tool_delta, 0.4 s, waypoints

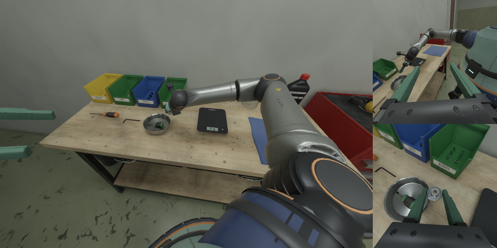R -82 410 540, -26 72 65, 93 1 36, 40. L -264 156 148, 91 28 31, 32 0 -95, 80. Camera 508, 0 69 73, 100 0 0

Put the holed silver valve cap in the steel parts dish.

R489411517502499499491 L500500500
